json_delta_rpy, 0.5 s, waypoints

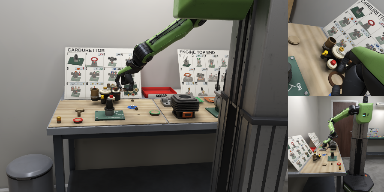R 283 -481 98, 1 -5 -100, 67 -74 5, 19, tips 15 27 105, 17 76 110, 6 45 63, -10 43 56. Base. Camera 220 719 414, -2 -96 -27, -100 1 4

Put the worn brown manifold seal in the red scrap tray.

{"arm": {"position": {"x": -83.2, "y": -115.8, "z": -6.2}, "rotation": {"roll": -6.7, "pitch": -0.1, "yaw": -20.9}, "grip": 0.03, "thumb": {"thumb_x": 4.6, "thumb_y": 26.4, "thumb_z": -13.5}, "index": {"index_x": 5.8, "index_y": -34.2, "index_z": -21.6}, "middle": {"middle_x": 0.0, "middle_y": 0.0, "middle_z": -0.1}, "ring": {"ring_x": 0.0, "ring_y": -1.3, "ring_z": 0.3}}}
